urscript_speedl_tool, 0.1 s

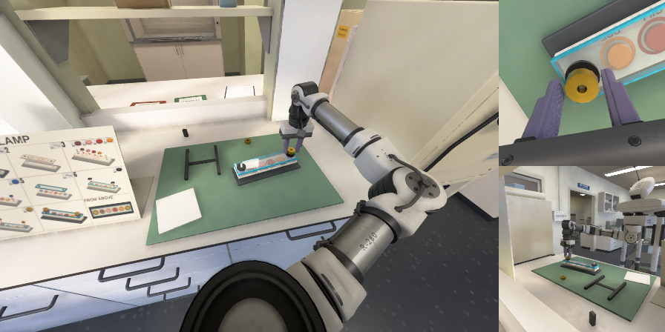R 171 435 519, 0 100 0, -99 0 -12, 39. Base. Head 3 46. Camera 518, 0 71 70, 100 0 0

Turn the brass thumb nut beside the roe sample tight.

speedl(in_tool([0.000, 0.000, -0.006, -0.01, -0.01, -0.11]), a=5)
rq_move(190)
set_base([0.000, 0.000, 0.00])
set_head([0.00, 0.00])
